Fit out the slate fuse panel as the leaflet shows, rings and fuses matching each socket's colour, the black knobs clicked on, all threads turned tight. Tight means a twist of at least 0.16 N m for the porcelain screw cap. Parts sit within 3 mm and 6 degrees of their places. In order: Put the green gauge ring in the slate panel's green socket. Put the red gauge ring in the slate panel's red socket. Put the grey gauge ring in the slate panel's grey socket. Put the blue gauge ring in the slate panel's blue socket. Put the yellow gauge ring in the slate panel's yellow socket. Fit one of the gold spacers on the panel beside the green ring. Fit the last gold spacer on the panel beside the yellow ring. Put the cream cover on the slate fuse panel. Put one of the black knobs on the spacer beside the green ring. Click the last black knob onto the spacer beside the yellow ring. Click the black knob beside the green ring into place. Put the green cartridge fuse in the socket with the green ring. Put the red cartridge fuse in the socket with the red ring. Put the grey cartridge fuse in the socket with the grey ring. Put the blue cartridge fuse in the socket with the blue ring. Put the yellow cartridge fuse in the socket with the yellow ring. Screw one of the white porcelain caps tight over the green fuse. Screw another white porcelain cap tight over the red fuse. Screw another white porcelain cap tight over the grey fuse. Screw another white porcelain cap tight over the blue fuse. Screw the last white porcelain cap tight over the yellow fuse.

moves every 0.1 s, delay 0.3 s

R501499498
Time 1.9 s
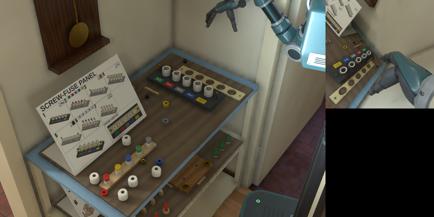C542 R566748649500600500405500533096t515488623i521606624m504606625r487607622l472604602e645755623

hold
Ri501500500r500489501l500498501
Ri502500500m501500500r500458494l502476507
R500500499m502500500r502437467l506446496
Rm502500500r503451448l507440468
Ri501500500l505464455
Rl501491466
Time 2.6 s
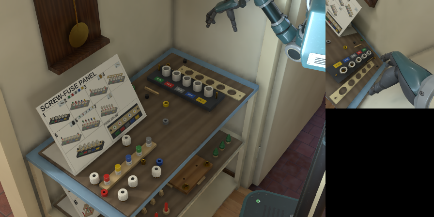C542 R566748649500600500405500533096t515488623i523605624m505606625r489548601l476560605e645755623

Rl500501485
Ri500498501r500501495l500501494
R500498493500502500500t500502501i500497501m500499500
R498497486500506500500t500508502i500493502m500496500l500500498
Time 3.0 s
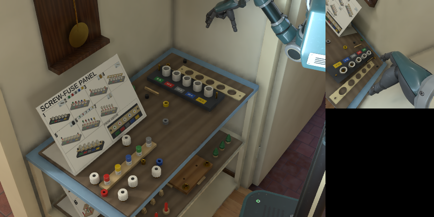C542 R566748649500600500405500533096t515488623i524605624m506606625r490539570l478539562e645755623

R497499479501509500500t500502501i500497501m500497500l501500500
R496503476501510500500t500505501
R497507477500510500500t500513502i500495501m500495501r500500498l500500499
R497508478500509500500t500503500i500500499m500497500r499500500l499500500
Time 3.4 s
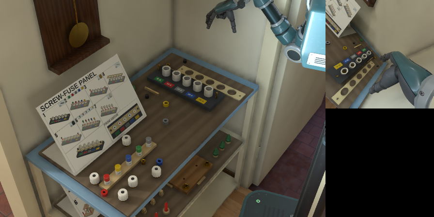C542 R565748644500600500409500541095t515492624i524600626m506603625r490540566l479539559e643756621

R497507480500509500500t500501499i500499499m500496500r500500501l500500501
R496505480500509500500t500499499i500499499m500496500r500500501l500500501
R496505482500508500500t500503500i500496500m500496500e498503490
R497505483500507500500t500503500i500496500m500496500e502500499
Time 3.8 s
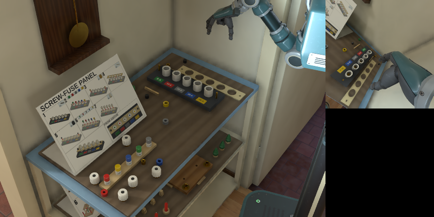C542 R563750636500600500415500552085t515498625i524598626m506599626r490540566l479539560e642758614

R498505484500507500500t500504500i500496500m500496500e503500502
R498504485500507500500t500503500i500496500m500495500
R497504486500506500500t500504500i500496500m500496500
R497504487500506500500i500496500m500495500e499500497
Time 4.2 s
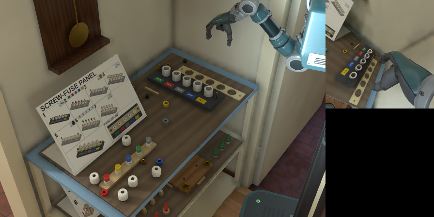C542 R562752630500600500420500560077t515502625i524593626m506594626r490540566l478539560e642759612

R498505488500505500500t500503500i500496500m500495500e501500499
R499505490500505500500t500503500i500496500m500495500e501501497
R498506491500504500500t500503500i500496500m500495500e500501496
R498505492500504500500t500503500i500496500m500495500e500500501
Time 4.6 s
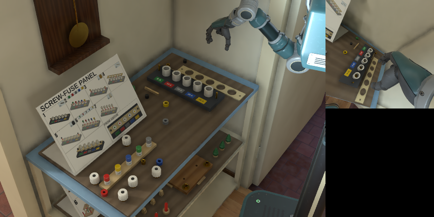C542 R560754625500600500426500567066t515506625i523587626m506587626r490540566l478539560e642759610

R498505493500504500500t500503500i500496500m500495500e501500502
R499505495t500504500i500496500m500495500
R499506495500502500500t500504500i500495500m500495500
R499506496500502500500t500504500i500495500m500496500
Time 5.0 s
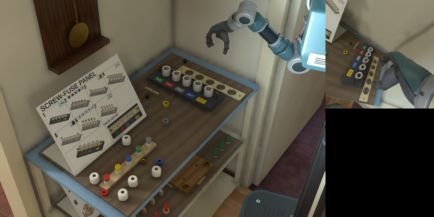C542 R560756623500600500429500571058t515509625i523583626m506582626r490540566l478539560e642760610

R499505498500502500500t500504500i500495500m500496500
R499504499t500504500i500495500
R499509505t500504500i500497500
R499516513501498500500t500504500
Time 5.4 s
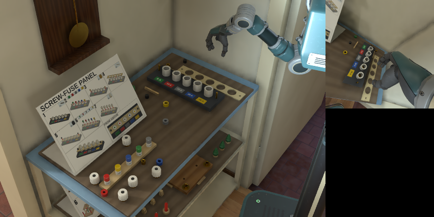C542 R559759622500600500432500573046t515515625i523576626m506575626r490540566l478539560e642760608

R500517514t500506499i500497499m500496499r500500499l501500499
Rt500502500i501500500m500499500l501500500
Ri500501500
hold
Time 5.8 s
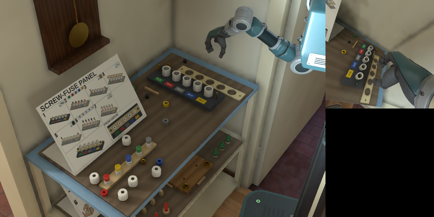C542 R558764626501600500430500572039t515519624i523573625m506573625r490540566l479539560e646760610

hold
hold
hold
hold
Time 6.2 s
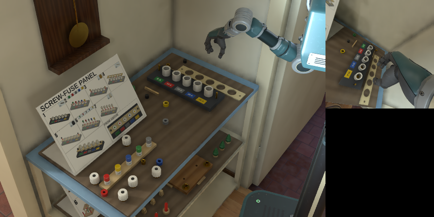C542 R558765626500600500430500572039t515520625i523574625m506573626r490540566l479539560e646760610

R501499498
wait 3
B501503498
B504510494
B508521489
B512532483
B516542477
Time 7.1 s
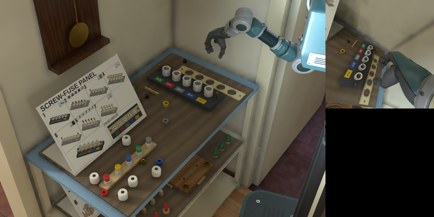C542 R558764626500600500431500572039t515520625i523574625m506573626r490540566l479539560e646760608

B519550472
B522557468
B524562465
B526566463
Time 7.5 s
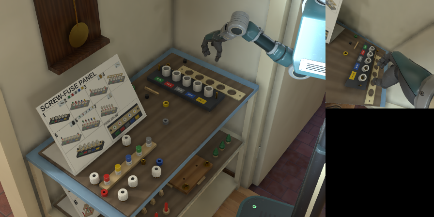C542 R552764618500600500435500576039t515520625i523574625m506573626r490540566l479539560e638760596

B527567462
B527568462
B526566463
B525563465
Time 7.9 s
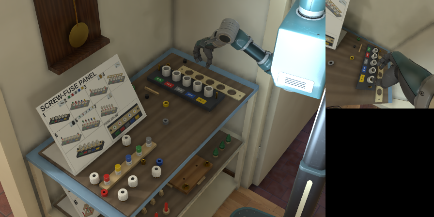C542 R540764605500600500444500583039t515520625i523574625m506573626r490540566l479539560e625760576

B523557468
B520551471
B516543475
B513534481
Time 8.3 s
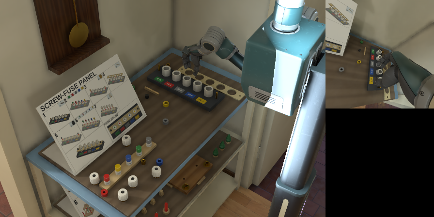C542 R529764596500600500452500587039t515520625i523574625m506573626r490540566l479539560e610760557

B509524487
B505513493
hold
hold
